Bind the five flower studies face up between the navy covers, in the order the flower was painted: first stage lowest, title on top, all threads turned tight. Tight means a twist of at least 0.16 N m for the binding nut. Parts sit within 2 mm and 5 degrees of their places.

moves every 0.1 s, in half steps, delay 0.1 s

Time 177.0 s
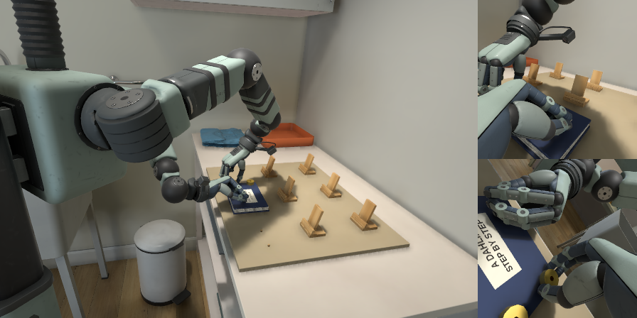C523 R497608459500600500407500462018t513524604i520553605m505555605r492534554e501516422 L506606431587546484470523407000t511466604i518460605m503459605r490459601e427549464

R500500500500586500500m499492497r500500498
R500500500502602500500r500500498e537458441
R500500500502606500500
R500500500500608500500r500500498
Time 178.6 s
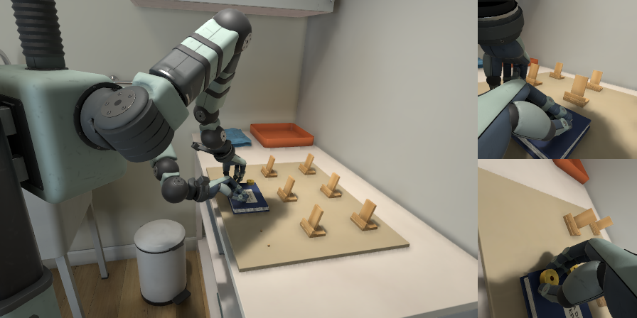C523 R497608460499600500575501566017t513524604i520554606m505555605r491535547e491497419 L506606431587546484470523407000t511466604i518460605m503459605r490459601e427549464

R500500498500590498500
R500498498500564498500t500513496r500501500
R500498496500536500500t500506499i500496499m500496499
Rt500499500i500501500m500499500r500499500
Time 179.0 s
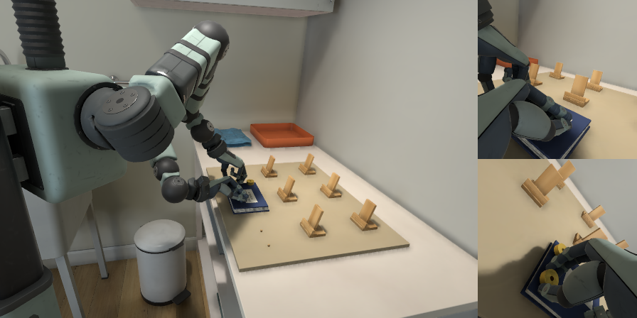C523 R497608460501600499600500509017t513524604i520554606m505555605r491536547e481503428 L506606431587546484470523407000t511466604i518460605m503459605r490459601e427549464

R500500498500502500500m500501500r500499500
R500500498500500500500
Rt500499500i499501500m500501500 Li501499500
Ri500501500m500502500
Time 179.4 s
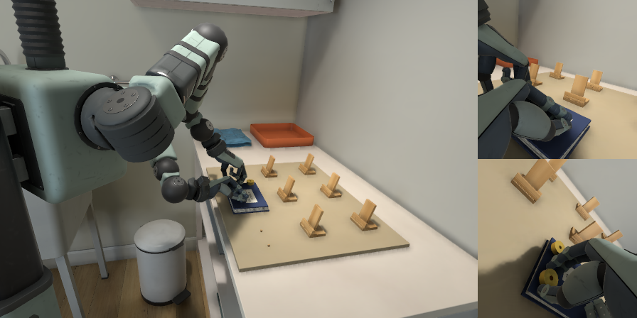C523 R497608459500600499600500502021t513522605i520556606m505557606r491535547e480504429 L506606431587546484470523407000t511466604i518460605m503459605r490459601e427549464

Rt500495500i499505500m500505500r500500501
Rt500494500i500508499m500505500r500499504 Li500498500
Rt500496500i500506499
Ri500502500r500499505
Ri500499500r500499505
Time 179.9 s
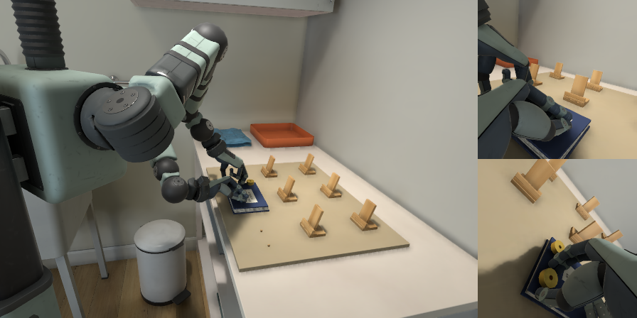C523 R497608459500600499600500502032t513517605i520563605m505562606r491534550e480504429 L506606431587546484470523407000t511466604i518460605m503459605r490459601e427549464

hold
hold
Rr500500501
hold
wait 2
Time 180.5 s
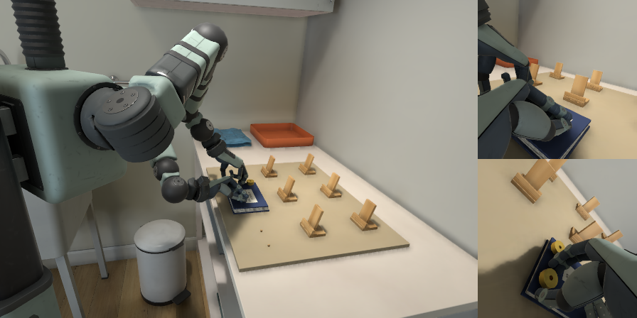C523 R497608459500600499600500502032t513517605i520562605m505562606r491534555e480504429 L506606431587546484470523407000t511466604i518460605m503459605r490459601e427549464

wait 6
R500500498500498500500 Lt501498499
R500500500500482500500e512498494
R500498500500462500500 Lt501497499
R502498500500434500500
R502500500500410500500 Li500499500
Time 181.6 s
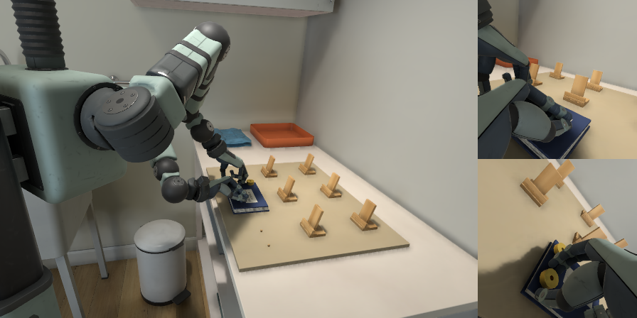C523 R497608459500600499599500516032t513517605i520562605m505562606r491534555e482502427 L506606431587546484470523407000t511467604i518460605m503459605r490459601e427549464

R500500498500404500500
R500500498500406500500e557474445
R500500500500412500500e555478443
R500498500500416500500
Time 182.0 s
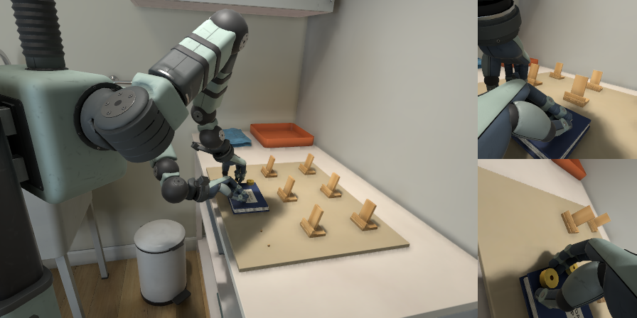C523 R497608459500600499566500575032t513517605i520562605m505562606r491534555e493496418 L506606431587546484470523407000t511466604i518460605m503459605r490459601e427549464

R502500500500418500500
R502500500500412500500
R500500500498404502500
R500500500500396502500
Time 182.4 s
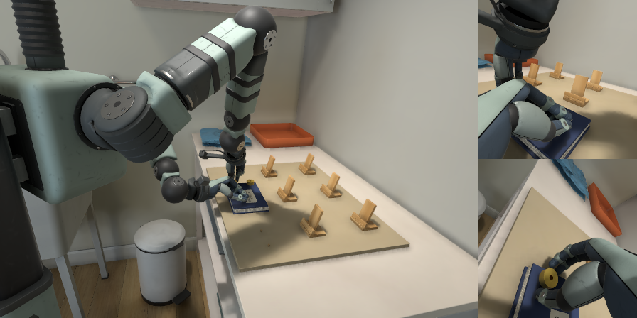C523 R497608459501600499510501600032t513517605i520562605m505562606r491534555e506497405 L506606431587547484470523407000t511466604i518460605m503459605r490459601e427549464

R500500500500392500500
R498500500500392500500
R498500502500392500500
R498500500500390500500
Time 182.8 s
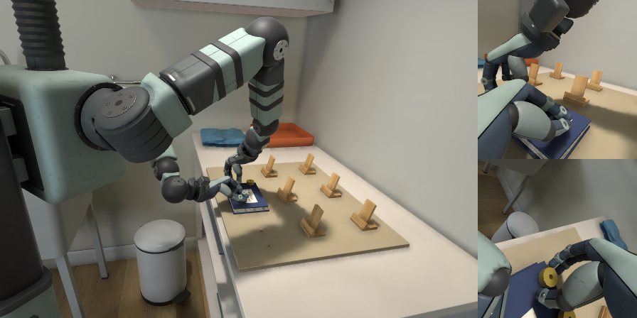C523 R497608459500600500436500577032t513517605i520562605m505562606r491534555e511502404 L506606431587547484470523407000t511466604i518460605m503459605r490459601e427549464

R498500498498390500500
R498500498498392500500
R496500498498396500500t500501500i500499500m501498500 Li501498500
R496500498500416500500t500505500i500495500m501495500
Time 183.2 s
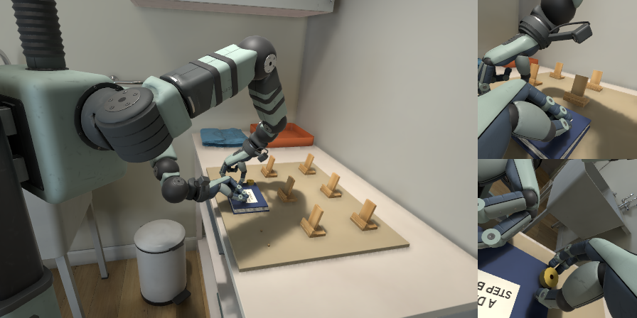C523 R498608460500600500400500506032t513517605i520562605m505562606r491534555e506511415 L506606431587547484470523407000t511466604i518460605m503459605r490459601e427549464

R498498498500440500500i500495500m500494500
R500498498498468500500t500505500i500495500m500494500 Li500498500
R498500498498488500500t500505500i500494500m500494500 Li500498500
R498500500500498500500i500495500m500494500
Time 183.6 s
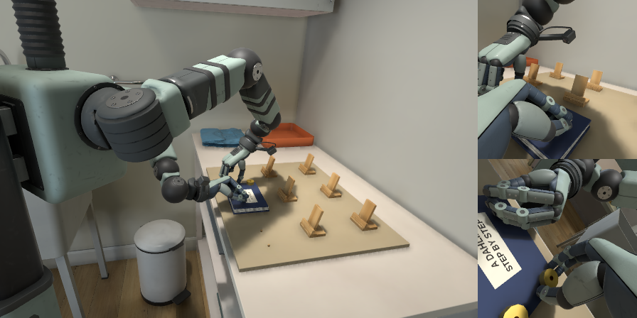C523 R497608460500600500409500460022t513522605i520557605m505556606r491534555e500516422 L506606431587546484470523407000t511466604i519460605m503459605r490459601e427549464

Rt500499500m500499499
Rt500506498i500498499m500497498
Rt501512497i499495498m500495497r500501498
R500500500500514500500t501516495i499493497m500492497r500500497
R500500498500530500500i499493498
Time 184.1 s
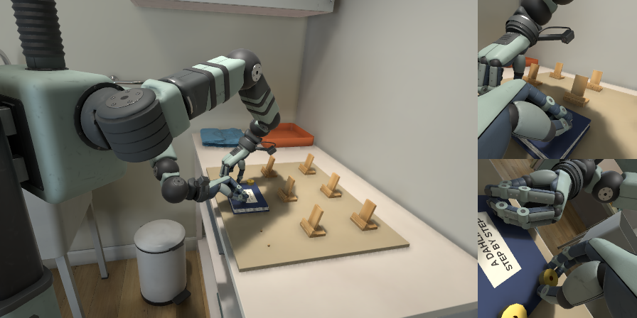C523 R497608460500600500409500459019t513523604i520554605m505554605r491534555e500516423 L506606431587546484470523407000t511466604i518460605m503459605r490459601e427549464

R500500498500558500500r500500498
R500500498500586500500i499493498r500500498
R500498498500602500500t502514496r500500498
R500498498500606500500e533458439
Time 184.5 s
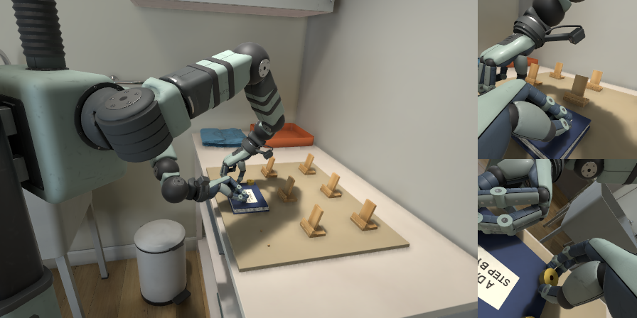C523 R497608460500600500400500499018t512524604i520554605m506554605r491534551e505512416 L506606431587546484470523407000t511466604i518460605m503459605r490459601e427549464

R500500500502608500500m499492497r500501498
R500500500502608500500
R500498500500608500500
R500498500500608500500t503514496r500501498
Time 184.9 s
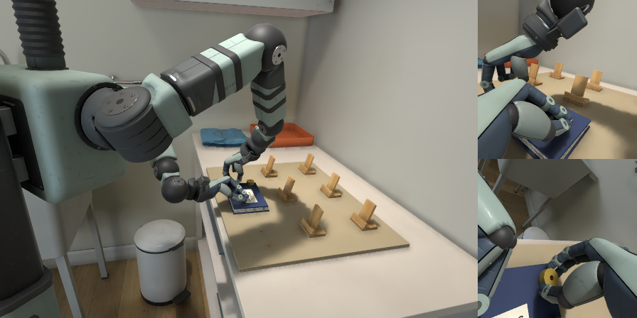C523 R497608460500600500430500572017t512524604i520554605m505554605r491535549e511503404 L506606431587547484470523407000t511466604i518460605m503459605r490459601e427549464

R500500500500610498500
R500500500500608498500e472480521
R500498500500600498500
R498498500500588500500
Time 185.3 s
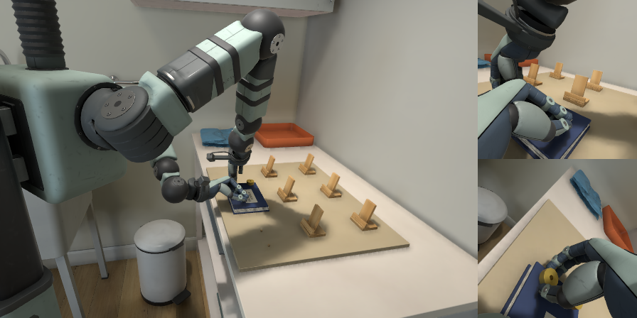C523 R497608459500600499504501600017t513524604i520554605m505553605r491536547e508498403 L506606431587547484470523407000t511466604i518460605m503459605r490459601e427549464

R498500500500582500500
R498498502502582498500
R498498502502584498500
R498498502500588500500
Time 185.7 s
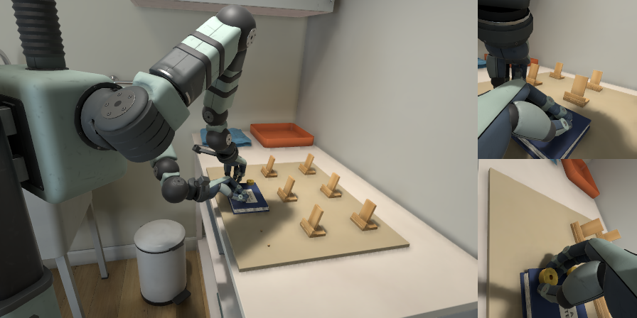C523 R497608459500600499563501578017t514524604i520554605m505553605r491536547e493496417 L506606431587547484470523407000t511466604i518460605m503459605r490459601e427549464

R498498502500596500500e453534547
R498498502500592500500
R500498500500570500500
R500498500500544500500t500508498i499495499m500496499
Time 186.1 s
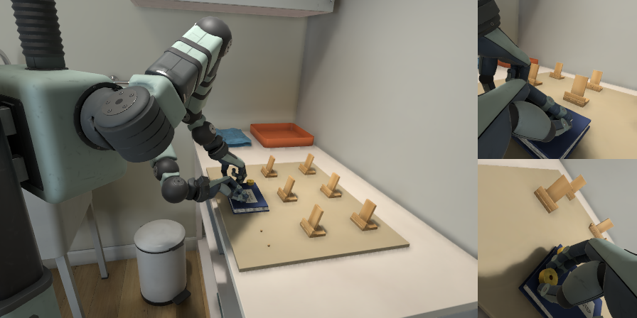C523 R497608459500600499598500522017t514524604i520554605m505553605r491536547e482501427 L506606431587546484470523407000t511466604i518460605m503459605r490459601e427549464

R498498500500520500500t500501500i500499500m500499500
Rt500499500i500501500m500501500
Ri500501500
Rt501500500i500501500m500501500
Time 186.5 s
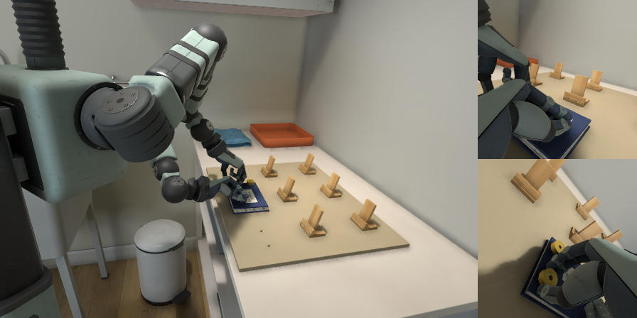C523 R497608459500600500600500502021t513522605i521556606m505555606r491536547e480503429 L506606431587546484470523407000t511466604i518460605m503459605r490459601e427549464

R500500500t501499500i500501500
Rt501496500i500505500m500504500
Rt500495500i500505500m500508499r500499504
Rt499496500m500507499r500498505
Rt499498500i499502500m500503500r500498505
Rr500499504
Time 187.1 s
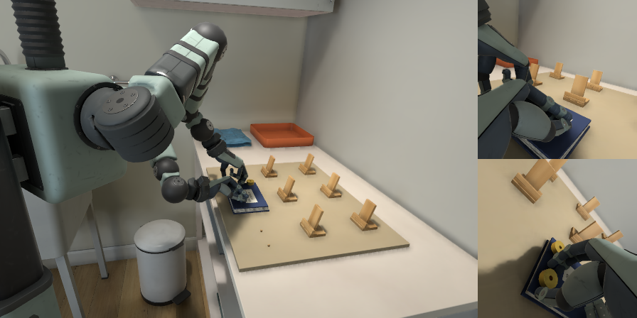C523 R497608459500600499600500503031t514518605i521561606m505562605r491534550e480503429 L506606431587546484470523407000t511466604i518460605m503459605r490459601e427549464

Rm500499500r500500503
Lt500498499
hold
Rr500500501
Lt501497499
hold
R500500500500492500500
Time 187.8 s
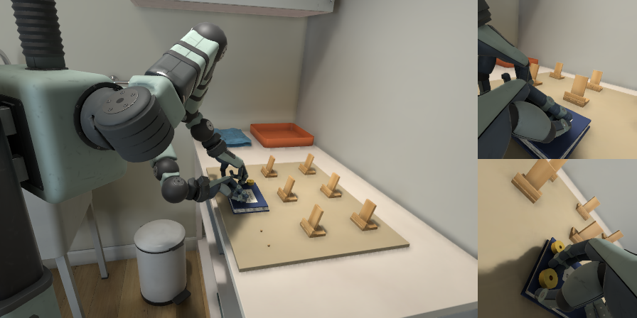C523 R497608459500600499600500503032t513517605i520562606m505561605r491534555e480503429 L506606431587546484470523407000t511467604i518460605m503459605r490459601e427549464

R500500500500476500500
R500500500500452500500
R500500500500422500500
R502498500500406500500
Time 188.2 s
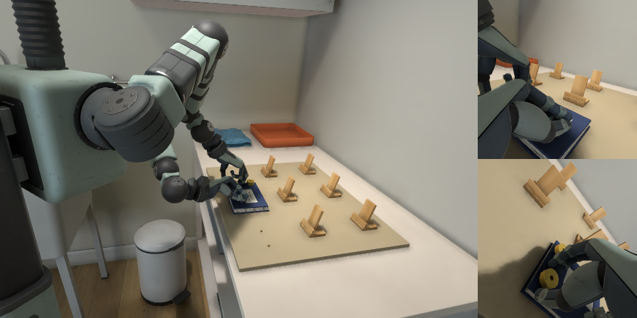C523 R497608460500600499598500521032t513517605i520562606m505561605r491534555e481501427 L506606431587546484470523407000t511467604i518460605m503459605r490459601e427549464

R502498498500408500500
R500500498500416500500
R500500498500418500500
R502500500500418500500 Li500499500
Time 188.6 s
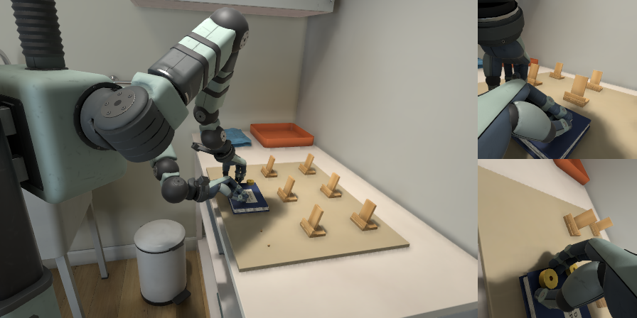C523 R497608459500600499563500577032t513517605i520562606m505561605r491534555e494496417 L506606431587546484470523407000t511467604i518460605m503459605r490459601e427549464

R502500500500418500500
R500500500500410500500
R498500500500402500500
R498500500500396500500
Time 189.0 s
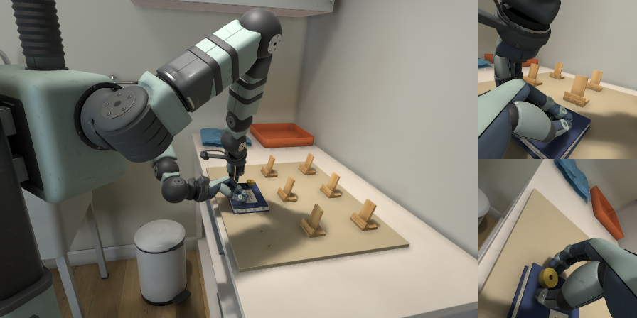C523 R497608459501600499506501600032t513517605i520562606m505561605r491534555e509498403 L506606431587547484470523407000t511467604i518460605m503459605r490459601e427549464

R500500502500392500500
R500500502500392500500
R498500500498390500500
R496500498498390500500
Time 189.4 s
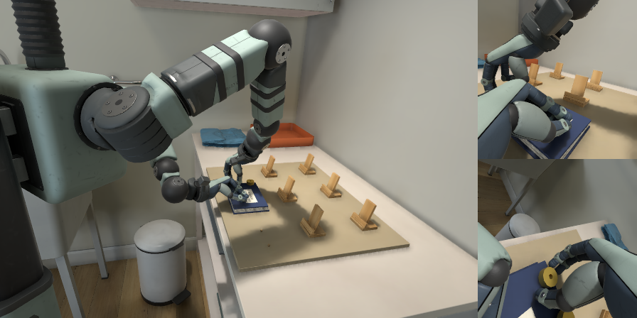C523 R498608460501600500433500574032t513517605i520562606m505561605r491534555e512503403 L506606431587547484470523407000t511467604i518460605m503459605r490459601e427549464

R496500498498392500500
R498500498498394500500
R498500498498398500500t499502500i500497500m500499500
R496500498498420500500t499505500i500494500m500495500
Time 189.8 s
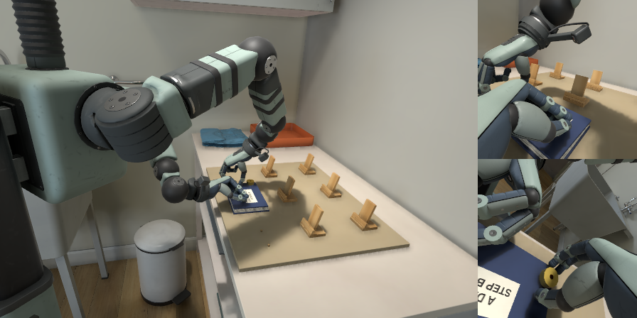C523 R498608460501600500400501503032t513517605i520562606m505561605r491534555e506511415 L506606431587547484470523407000t511467604i518460605m503459605r490459601e427549464

R498498498498446500500t500505500i500494500
R500498498500472500500t500505500i500494500m500495500
Rt500505500i500493500m500495500
R500500500500500500500t500504500i500498500m500495500
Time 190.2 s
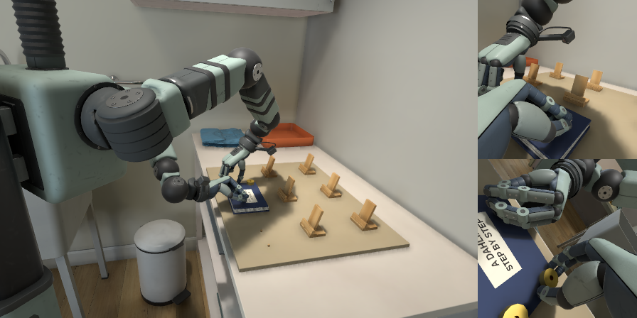C523 R497608460500600500409500459022t513522605i520556606m505557605r491534555e500516422 L506606431587546484470523407000t511467604i518460605m503459605r490459601e427549464

Rt500502499i500497499m500499499
R500500500t501507498i499495498m500497498r500500499
R500500500500502500500t501512496i499492497m500495497r500500497
R500500500500516500500m500494498
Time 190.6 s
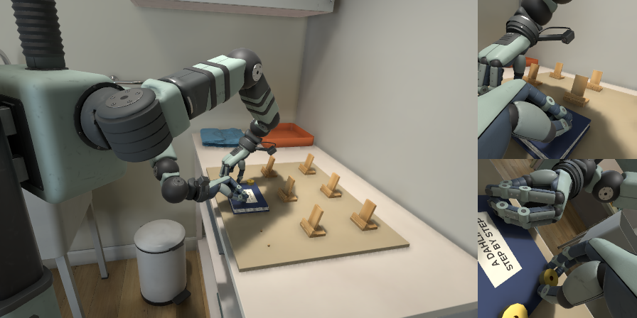C523 R497608460500600500409500459019t513523604i520554606m505556605r491534555e500516422 L506606431587546484470523407000t511467604i518460605m503459605r490459601e427549464

R500500500500534500500t501512497i499492498m500494498
R500498500500564500500r500500498
R500500500500590500500m500493498r500500498
R500500500502604500500r500500498
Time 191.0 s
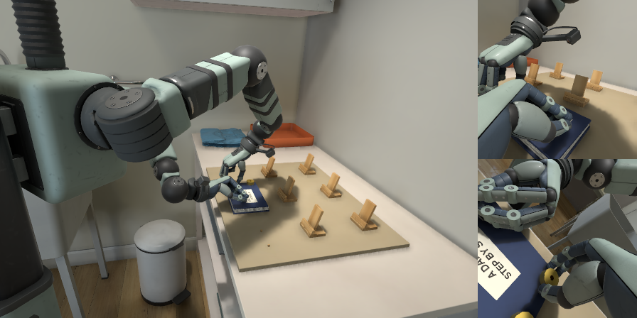C523 R497608460500600499401500484018t513524604i521554606m505555605r491534552e504513418 L506606431587546484470523407000t511467604i518460605m503459605r490459601e427549464

R500500500502608500500t502512497r500500498e535462435
R500500500500608500500t502513496i498492497r500501498
R500500500500608500500r500501498
R500500500500608498500r500501498
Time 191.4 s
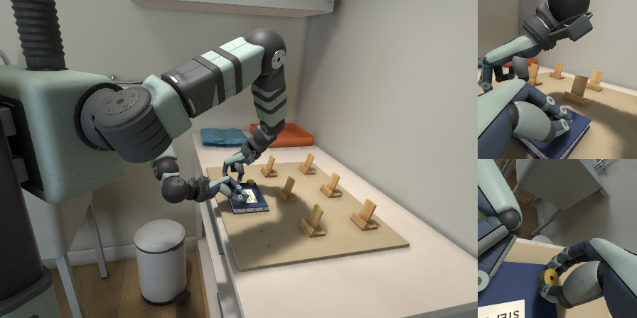C523 R497608459500600499420500560018t513524604i521553606m506555605r491534550e511505405 L506606431587547484470523407000t511467604i518460605m503459605r490459601e427549464

R502498500500608498500
R502498500502608500500
R500500500502606500500m499493497r500501499e476486522 Li500499500
R500500500500598498500e463488543
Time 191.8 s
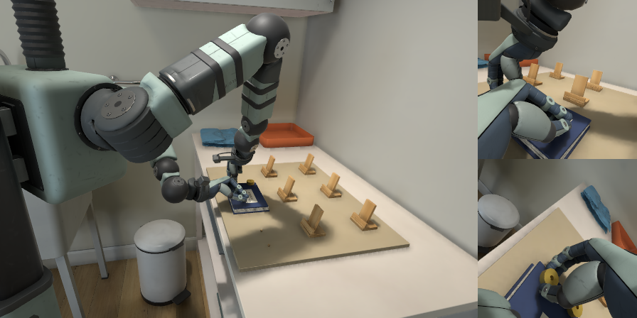C523 R497608459500600499488501599018t513524604i520554605m506555605r491535548e510499401 L506606431587546484470523407000t511467604i518460605m503459605r490459601e427549464

R500498500500588498500
R500498500500582500500
R500498500502582500500
R500498500502584500500
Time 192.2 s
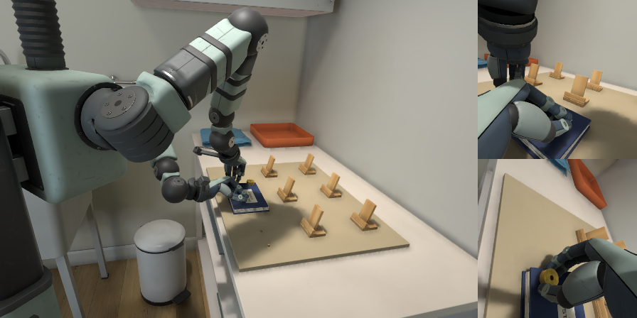C523 R497608459500600499553501585017t513524604i520554605m505555605r491536547e499497412 L506606431587546484470523407000t511467604i518460605m503459605r490459601e427549464

R500498500500590500500
R500498500500600500500
R500498500500590498500
R500498498500564498500t501512497i499492498
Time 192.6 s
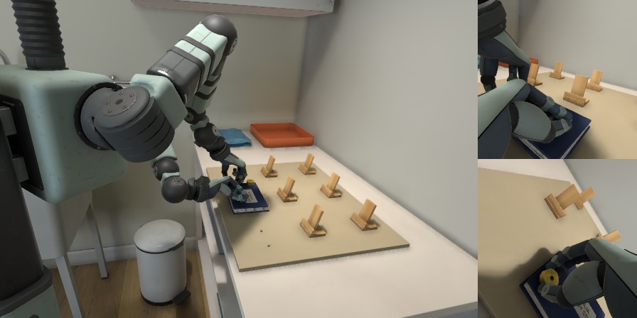C523 R497608459499600499594501534017t513524604i520554605m505555605r491536547e484501425 L506606431587546484470523407000t511467604i518460605m503459605r490459601e427549464

R500498498500536500500t500506499i499496499m500497499
R500498498500514500500t501500500i500501500m500499500
Rt500499500m500501500
R500498498500500500500i500501500
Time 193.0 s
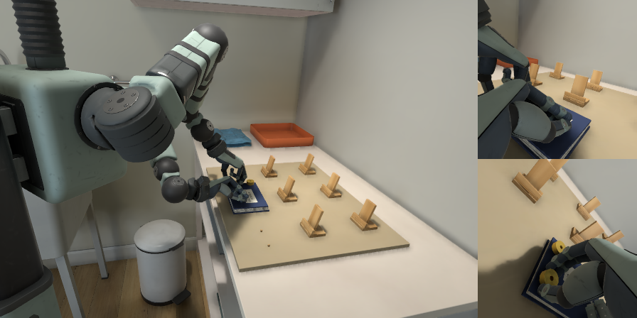C523 R497608460500600499600500502019t513523604i520554606m505555605r491536547e480504429 L506606431587546484470523407000t511467604i518460605m503459605r490459601e427549464

Rt500499500m500501500
Rt500499500i500501500m500501500
Rt500495500i500506500m500505500r500500501
Ri499507500r500499504
Ri499505500
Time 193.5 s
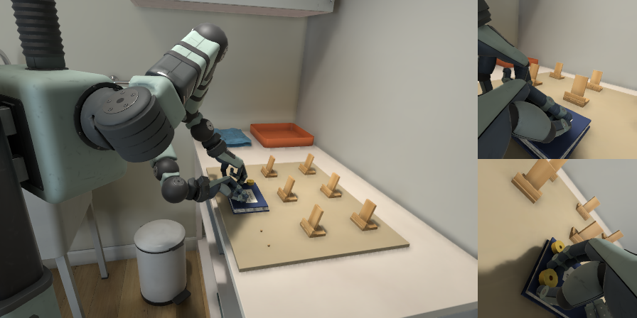C523 R497608459500600499600500502027t513520604i520559606m505559605r491536548e480504429 L506606431587546484470523407000t511467604i518460605m503459605r490459601e427549464

Ri500501500r500499505
Rr500499504
Rr500499504
hold
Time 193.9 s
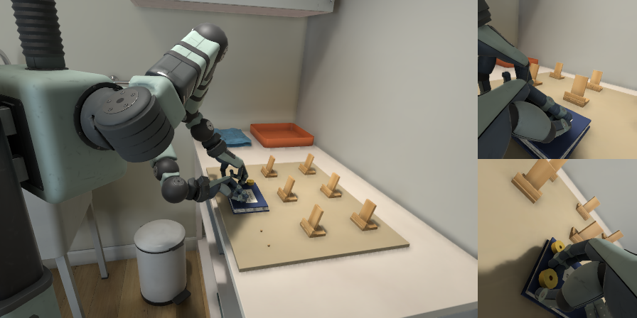C523 R497608459500600499600500502032t513517604i520562606m505562605r491534553e480504429 L506606431587546484470523407000t511467604i518460605m503459605r490459601e427549464

hold
R500500500500484500500
R500500500500462500500
R500500500500432500500
